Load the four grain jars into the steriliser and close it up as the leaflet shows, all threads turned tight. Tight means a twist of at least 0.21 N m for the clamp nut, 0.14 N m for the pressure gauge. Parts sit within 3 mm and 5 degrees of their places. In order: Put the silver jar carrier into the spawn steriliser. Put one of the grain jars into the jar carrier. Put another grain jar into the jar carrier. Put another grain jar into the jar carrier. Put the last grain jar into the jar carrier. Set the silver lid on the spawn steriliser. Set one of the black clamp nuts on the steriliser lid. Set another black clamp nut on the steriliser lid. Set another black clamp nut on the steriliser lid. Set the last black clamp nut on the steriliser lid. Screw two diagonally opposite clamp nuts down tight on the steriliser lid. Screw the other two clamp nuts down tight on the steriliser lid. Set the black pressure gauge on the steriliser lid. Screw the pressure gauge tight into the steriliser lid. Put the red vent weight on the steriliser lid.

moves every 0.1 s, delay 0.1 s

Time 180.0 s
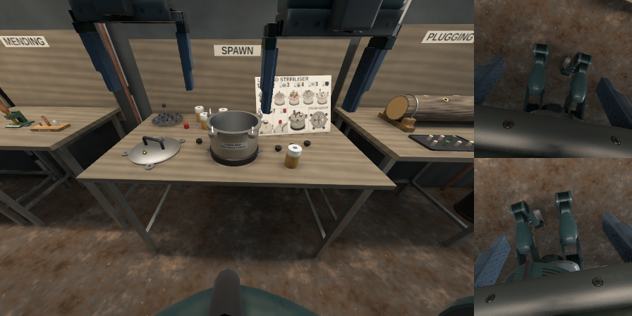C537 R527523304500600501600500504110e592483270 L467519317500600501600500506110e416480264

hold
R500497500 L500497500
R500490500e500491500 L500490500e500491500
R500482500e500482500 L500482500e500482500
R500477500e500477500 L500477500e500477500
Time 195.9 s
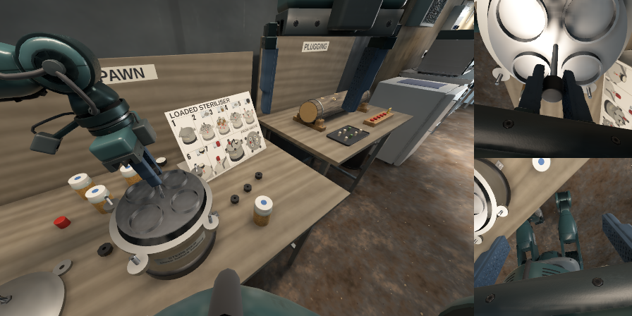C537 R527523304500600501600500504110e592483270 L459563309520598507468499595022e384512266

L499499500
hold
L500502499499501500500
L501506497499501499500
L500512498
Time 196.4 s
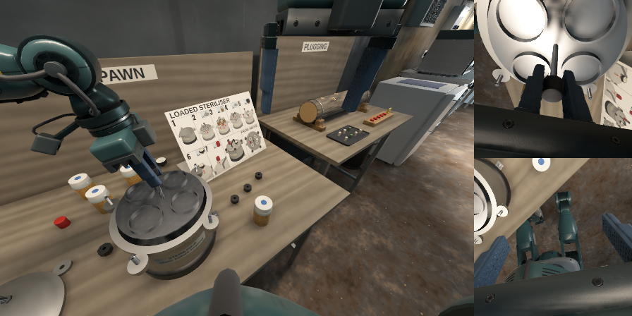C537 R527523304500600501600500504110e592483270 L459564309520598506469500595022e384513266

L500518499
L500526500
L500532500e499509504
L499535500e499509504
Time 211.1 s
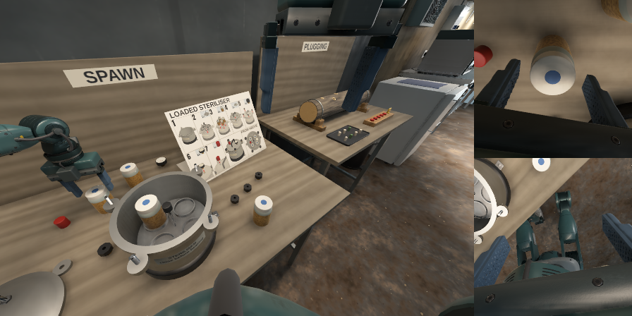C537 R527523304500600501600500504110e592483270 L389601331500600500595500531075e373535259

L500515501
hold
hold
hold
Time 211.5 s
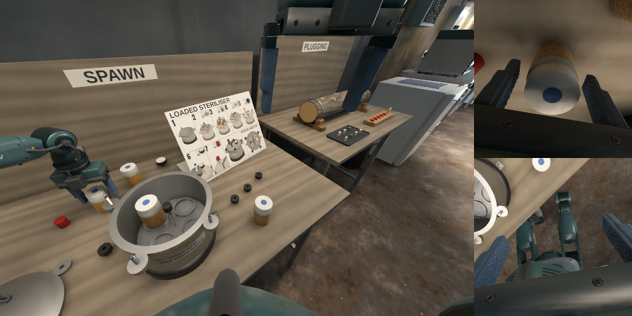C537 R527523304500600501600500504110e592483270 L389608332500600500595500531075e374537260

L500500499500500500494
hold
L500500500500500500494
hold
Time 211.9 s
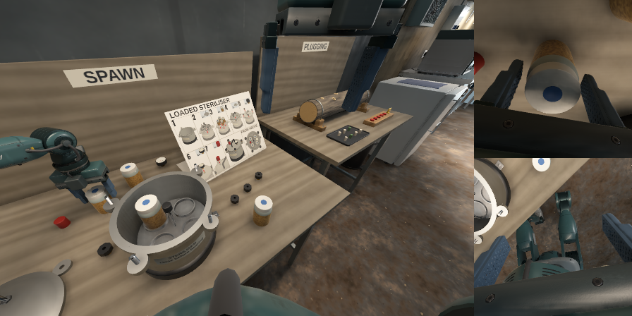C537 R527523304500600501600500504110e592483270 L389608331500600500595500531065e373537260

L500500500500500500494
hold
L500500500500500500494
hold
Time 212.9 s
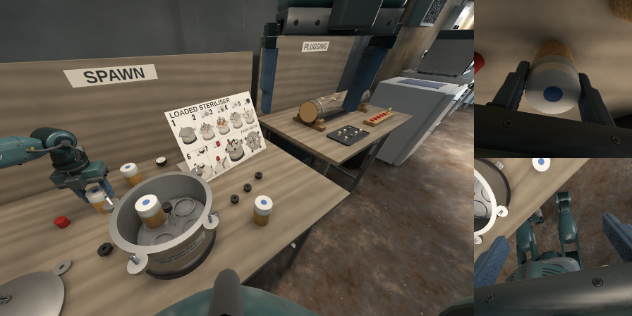C537 R527523304500600501600500504110e592483270 L389608331500600500595500531055e373537260

L501450501500504500500
L502441499500506500500
L504437498500508500500
L507437496500508500500
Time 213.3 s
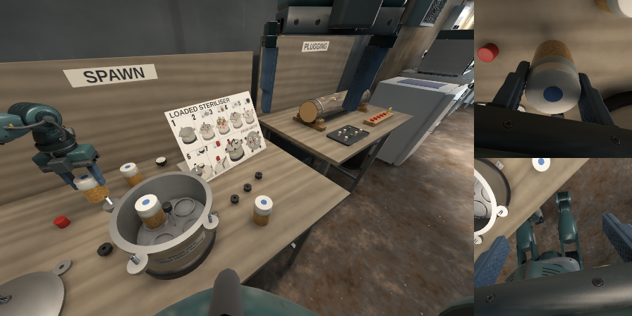C537 R527523304500600501600500504110e592483270 L389589331500600500597500526055e374531258

L514439492500509500500e504480499
L522443487500509500500e504479497
L533455481500509500500
L543469475500509500500
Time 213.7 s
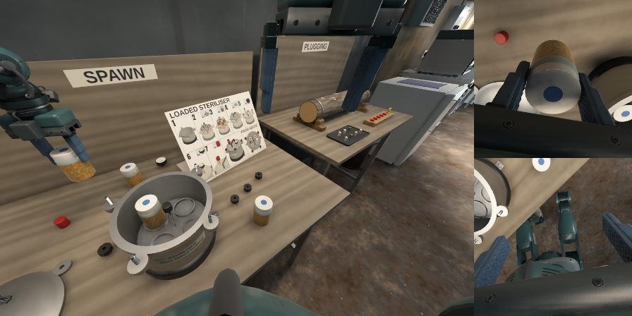C537 R527523304500600501600500504110e592483270 L395564328500600500599500513055e375524257

L549485471500508500500
L553494469500507500500
L555498468499507499500e503492501
L555499468499507499500e506488504
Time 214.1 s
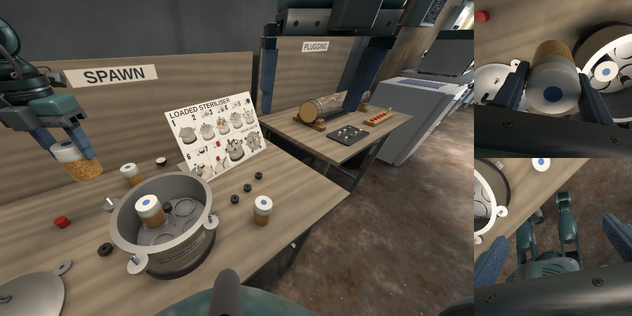C537 R527523304500600501600500504110e592483270 L415555317499600501600500501055e375521256

L555499468500507500500e509485508
L556500468500507500500e512484512
L556505469500508499500e515483516
L552514471499508499500e517485518
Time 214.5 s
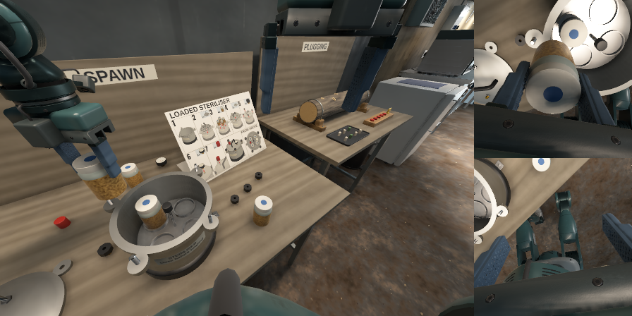C537 R527523304500600501600500504110e592483270 L438555303499600501600501491055e379514259

L537526478499507499500
L521536488499505499500
L509540495
L503539498500501499500
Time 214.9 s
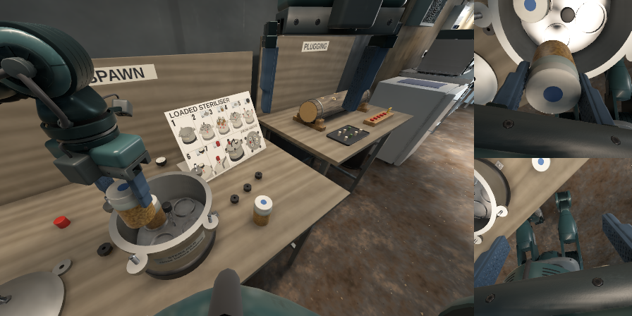C537 R527523304500600501600500504110e592483270 L454564294500600500598500481055e384512266

L501537500e498511506
L501532500
L501519500
hold
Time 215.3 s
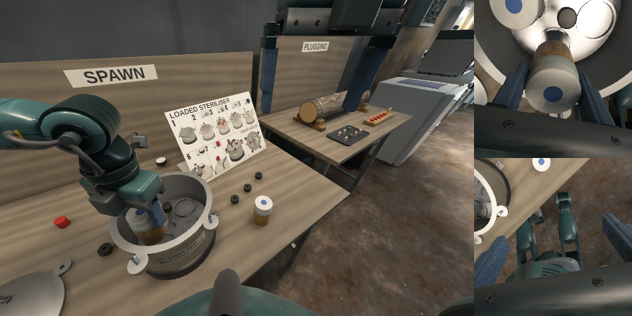C537 R527523304500600501600500504110e592483270 L455580294500600500598500480055e384517269

hold
hold
hold
L500509501
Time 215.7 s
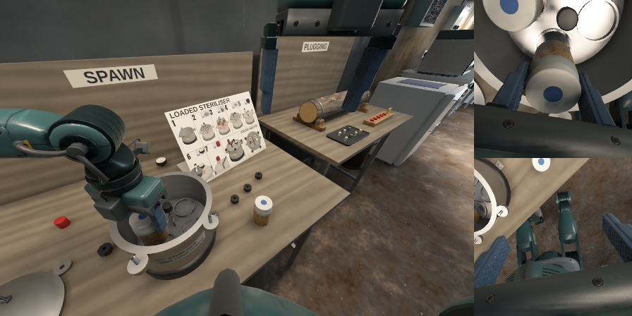C537 R527523304500600501600500504110e592483270 L455582293500600500598500480055e384518270

L500518501
L500518500
L500512500
L501509499
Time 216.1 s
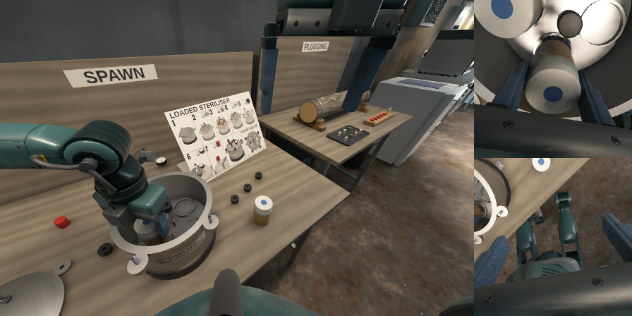C537 R527523304500600501600500504110e592483270 L455588294500600500598500480055e384520271

L500509500
L500509500
L500508500
L500509500
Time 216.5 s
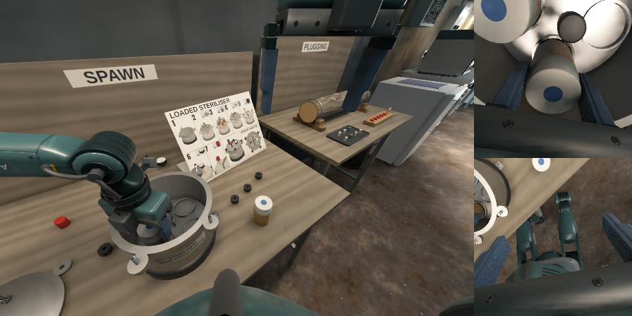C537 R527523304500600501600500504110e592483270 L455592294500600500598500480055e384522272

L500509500
L500506500
hold
hold
hold
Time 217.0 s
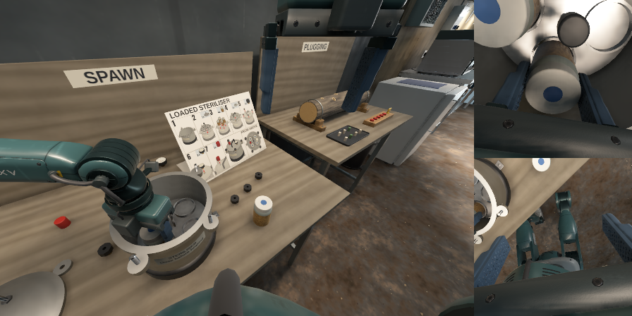C537 R527523304500600501600500504110e592483270 L455595294500600500598500480055e384524273

L500502500500500500513
hold
hold
hold
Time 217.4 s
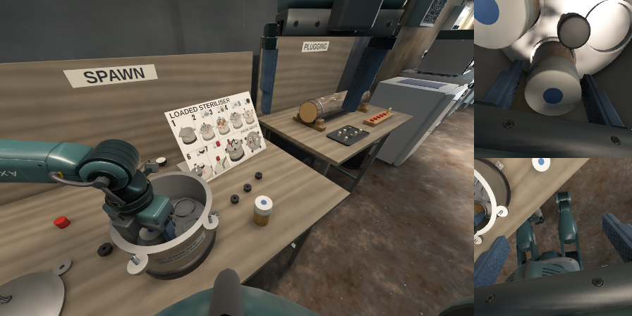C537 R527523304500600501600500504110e592483270 L455595294501600500598499480068e384524273

hold
hold
L500485500e501490496
L500469500e501484492
L498457502500498501500e499482489
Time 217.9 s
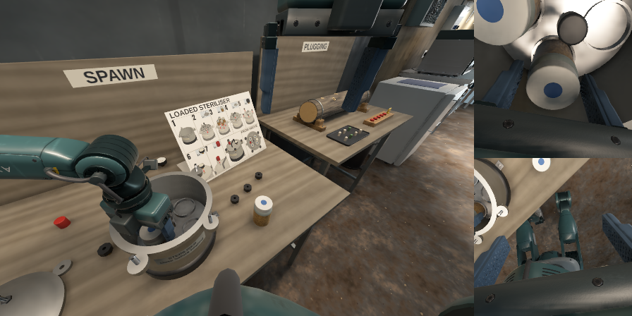C537 R527523304500600501600500504110e592483270 L455591294500600500598500480068e384522273

L495453505500495500503e498483486
L485455518500492500500
L475464531500491500503
L466479541499490500500
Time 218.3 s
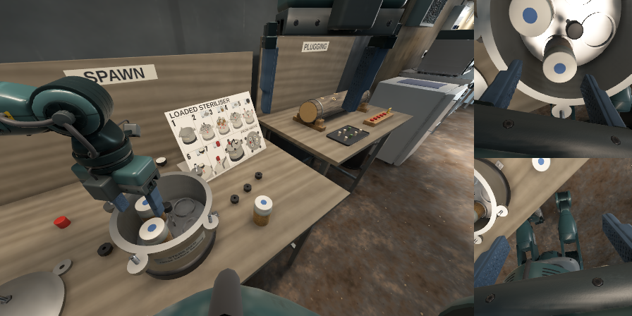C537 R527523304500600501600500504110e592483270 L450572299500600500599500488072e383516267

L462493545499491500500
L460502548500492501500e498506501
L460505549501492501500e501504505
L461505548501492501500e504504509
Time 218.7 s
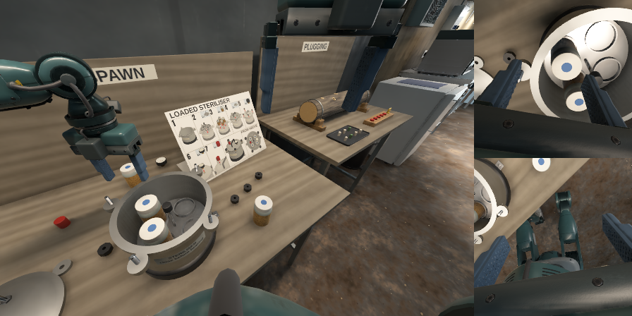C537 R527523304500600501600500504110e592483270 L434569318500600500600500501072e381518265

L461506548500492501504e506506513
L461506549500493500500e509504516
L461507549501493500500
L461510549501492501500
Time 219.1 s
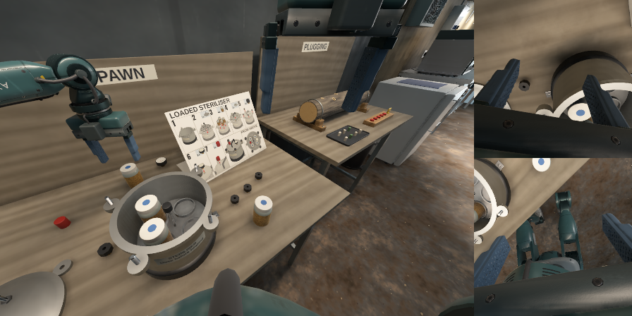C537 R527523304500600501600500504110e592483270 L418571338501600499599499512076e383520270

L462515547501491501503
L466526542501491501500
L472536535501491501500
L482541523501492501500
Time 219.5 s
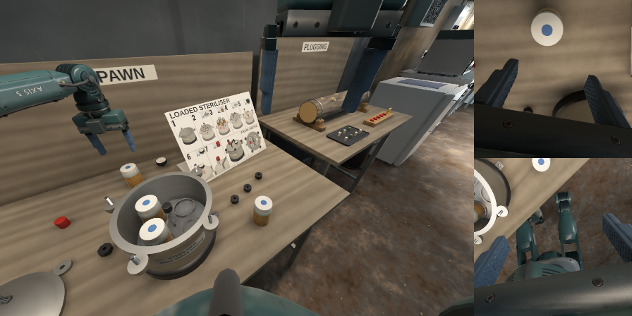C537 R527523304500600501600500504110e592483270 L402579356500600499597500525079e390524281

L492538512501494501500
L497524505
L500509502
hold
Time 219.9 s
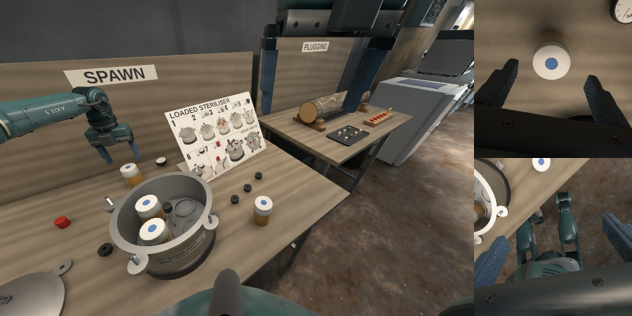C537 R527523304500600501600500504110e592483270 L399591361500600500595500531079e394531286

hold
hold
hold
L498511499499500500497
L497523499499500499496
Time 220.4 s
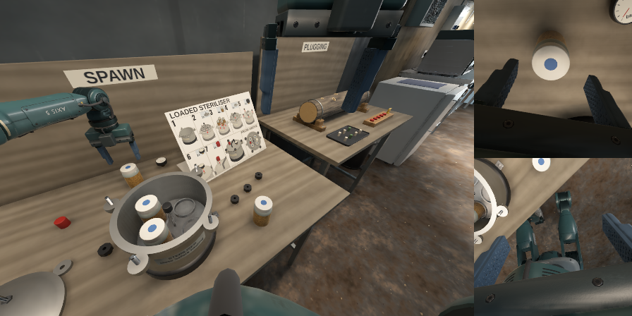C537 R527523304500600501600500504110e592483270 L399591361500600500595500531079e394531286

L498528499
L499526500
L500525500e501509501
L500524500e502508503
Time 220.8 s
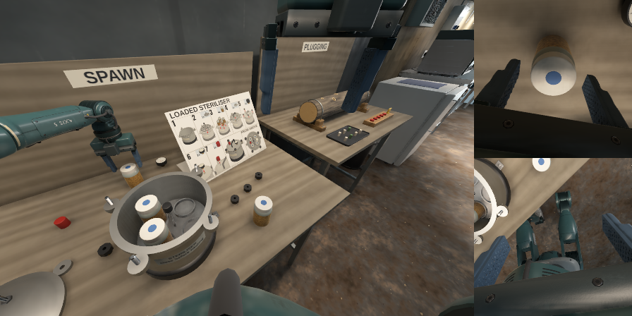C537 R527523304500600501600500504110e592483270 L398602361500600499595500531075e394536287

L500515500e501505501
Le500502500
L500500500
hold
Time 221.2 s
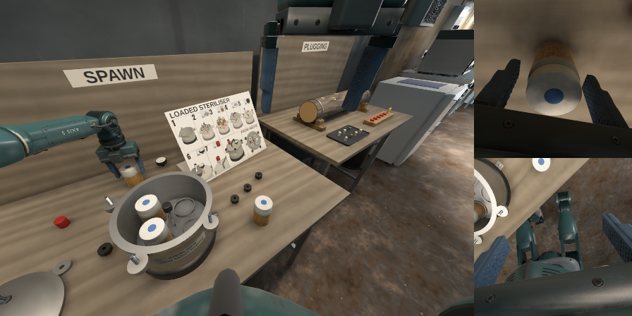C537 R527523304500600501600500504110e592483270 L398608361500600499595500531075e394538287

L500500500500500500494
hold
L500500500500500500494
L500500500500500500494
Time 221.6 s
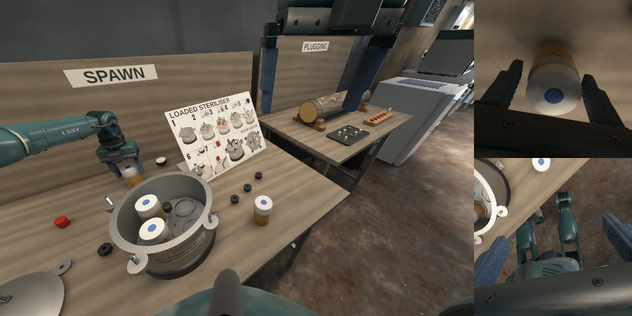C537 R527523304500600501600500504110e592483270 L398608360500600499595500531066e394538287

L500500500500500500494
L500500500500500500494
L500500500500500500494
L500500500500500500494
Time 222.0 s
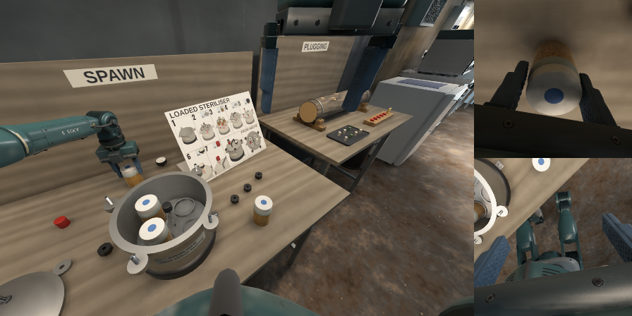C537 R527523304500600501600500504110e592483270 L398608360500600499595500531055e394538287

L500500500500500500494
hold
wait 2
L500485500
L501468499500502500500
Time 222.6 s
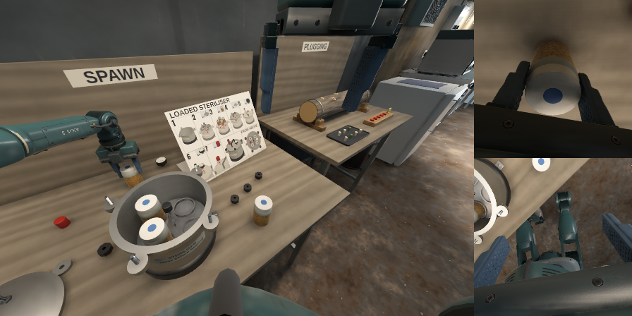C537 R527523304500600501600500504110e592483270 L398608360500600499595500531054e394538287

L508452495501505500500
L517447490500508500500
L527448484500509500500
L535454478500509500500e494474487
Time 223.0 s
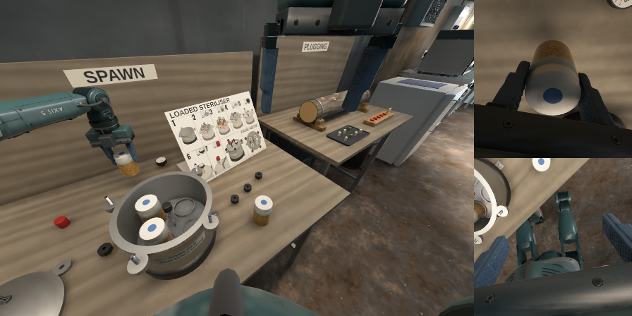C537 R527523304500600501600500504110e592483270 L403588358500600500597500523054e392530284

L542461474500509501500e495476486
L546466471499508500500e498480490
L548470471499508500500e501483493
L548470471499508500500e504483496
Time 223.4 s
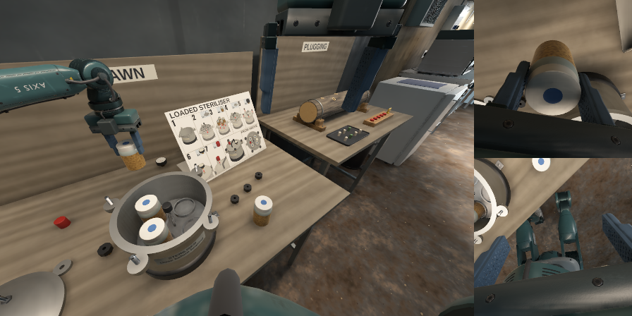C537 R527523304500600501600500504110e592483270 L421573347500600500599500511054e390521279

L549470471500508500500e507483498
L549470470500508500500e509482499
L548472470499508500500e512482501
L548475470499509499500e514483503
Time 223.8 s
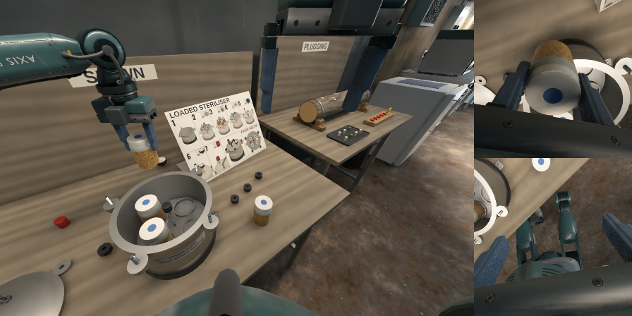C537 R527523304500600501600500504110e592483270 L441560334499600500600501499054e392513277

L547491471499511499500e514489506
L542509473500512500500e512496509
L528528483500510500500e506505509
L512539493499506499500e500512508
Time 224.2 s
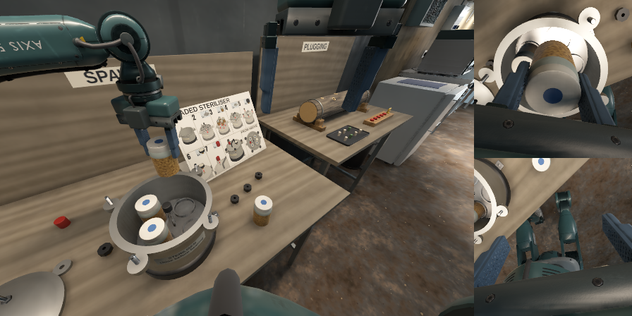C537 R527523304500600501600500504110e592483270 L459559323499600500599501484054e398508280

L502541499499503499500
L500538500
L500535501
L500531500
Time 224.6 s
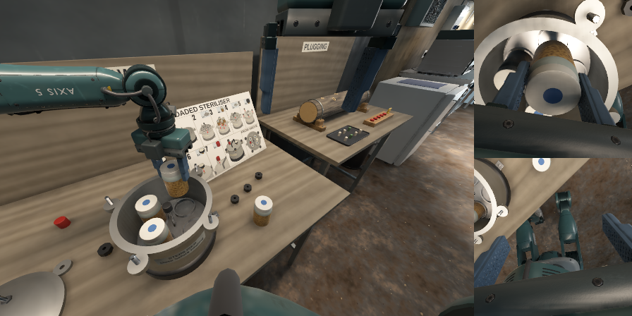C537 R527523304500600501600500504110e592483270 L461576322500600499598500480054e397514283

L500519500
hold
hold
hold
hold
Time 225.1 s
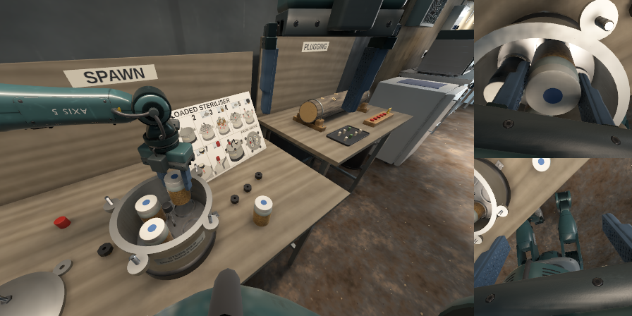C537 R527523304500600501600500504110e592483270 L461583322500600499598500480054e397518284

hold
L500509501
L499518501
L499519501499500500500
L500512500e501503502
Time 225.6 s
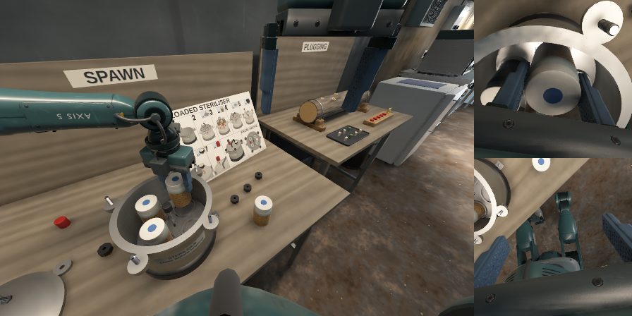C537 R527523304500600501600500504110e592483270 L461587322500600499598500480054e397520285

L500509500e501501501
L500508500e501501501
L500508500
L500508500
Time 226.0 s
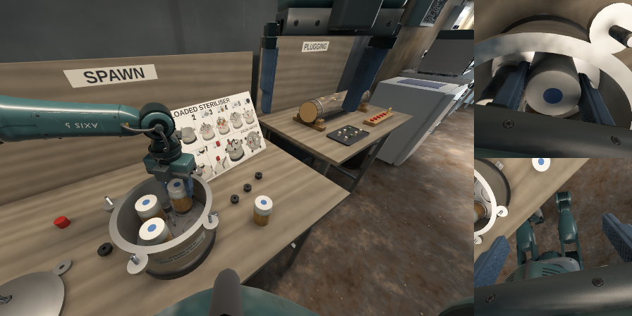C537 R527523304500600501600500504110e592483270 L461591322500600499598500480054e397521286

L500509500
L500509500
L500506500
hold
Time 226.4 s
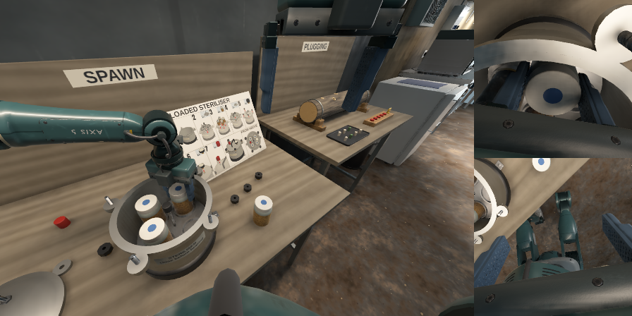C537 R527523304500600501600500504110e592483270 L461595323500600499598500480054e397523287

hold
L500503500500500500513
hold
hold
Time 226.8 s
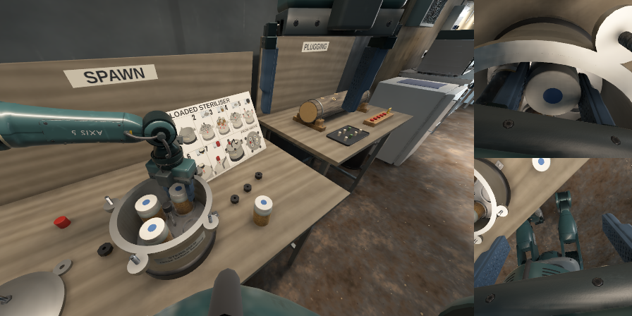C537 R527523304500600501600500504110e592483270 L461595323500600499598499480059e397523287

hold
L500500499
hold
hold
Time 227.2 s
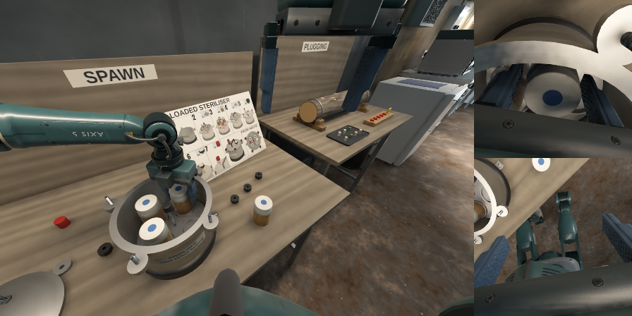C537 R527523304500600501600500504110e592483270 L461596322500600499598500480067e397523287

hold
R512508501 L500486500
R525516503 L501471500
R538523504e533519494 L505460500500498500500
R544528505e537523491 L512457500500497500503
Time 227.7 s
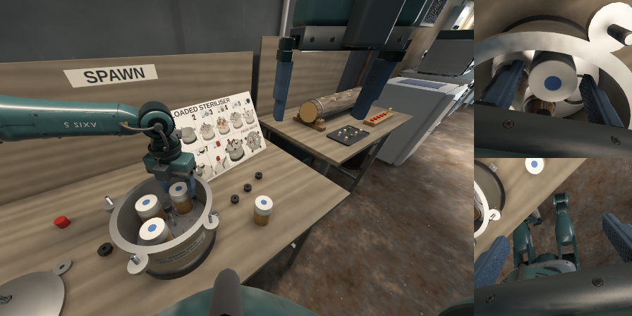C537 R533527305500600501600500504110e597486269 L461588322500600499598499480067e397521286

R547530506e538528490 L529465500500496500500
R548530506e537531489 L546477499500495501504
R549530506e535533487 L556489499500494501500
R549530506e532534486 L559496498500494500500
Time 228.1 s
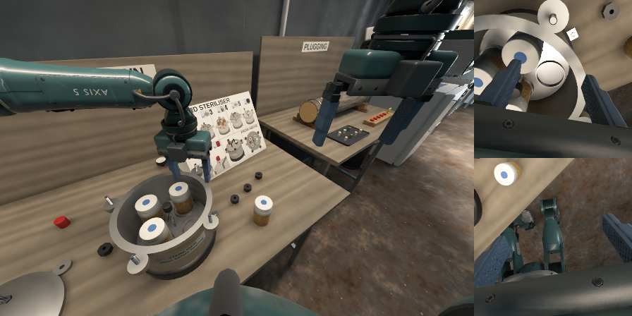C537 R553540307500600501600500504110e613497265 L475575322500600499599500487073e406513289

R548530506e529535485 L560500498500495499500
R546529505499500500500e525535484 L560500498500495500504
R539525504e519530486 L559501499500495500500
R531520504 L557505498500495499500
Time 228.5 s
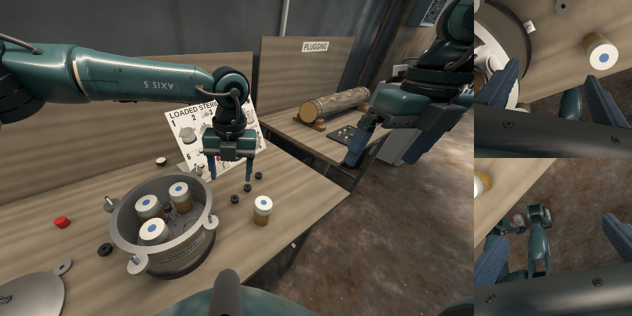C537 R573552310499600500600501504110e625512259 L500575322499600499600501495077e428510297

R517511503 L550520499501494499500
R506503501 L539534499501494500503
L523539500501495500500e525516505
L510535500500496499500e512513504
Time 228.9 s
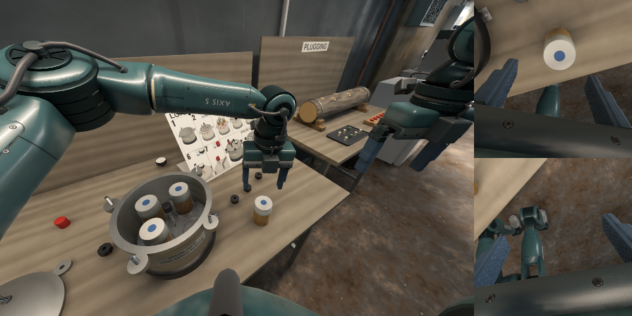C537 R580557310500600500600500504110e629519256 L520584321499600499600501503080e448515300

L502521501
hold
L499501500
hold
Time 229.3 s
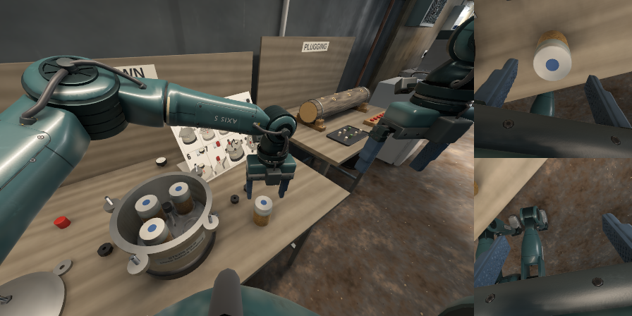C537 R580556310500600500600500504110e629519256 L521592321500600499600500506080e451519301

L500502500501500500497
L500510500
L499520500
L499526500
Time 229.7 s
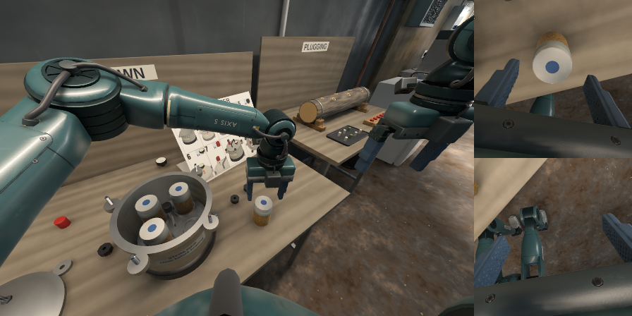C537 R580556310500600500600500504110e629519256 L521595321500600500600500506077e451519302

L500526500500500500496
L500525500
L500522500
L500514500
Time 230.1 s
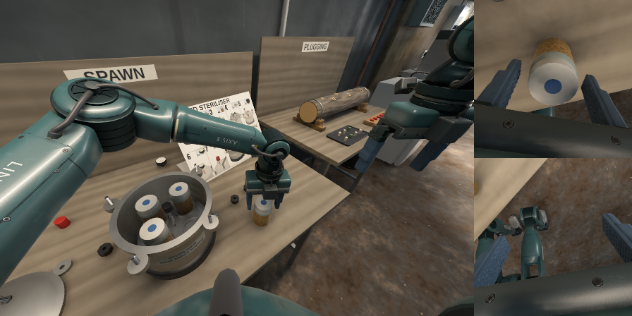C537 R580556310500600500600500504110e629519256 L521606321500600500600500506073e452525303

hold
hold
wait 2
L500500500500500500494
hold
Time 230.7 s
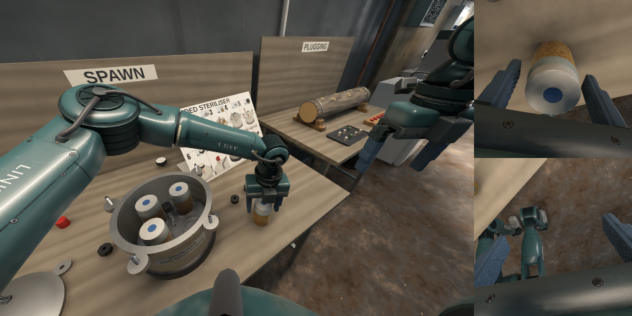C537 R580556310500600500600500504110e629519256 L521608321500600500600500506073e453527304

L500500500500500500494
L500500500500500500494
hold
L500500500500500500494
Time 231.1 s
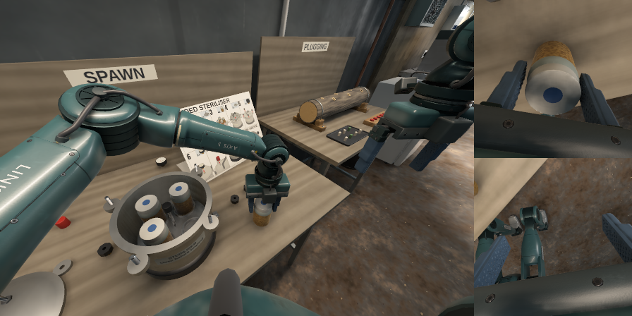C537 R580556310500600500600500504110e629519256 L521608321500600500600500506061e453527304

hold
L500500500500500500494
hold
hold
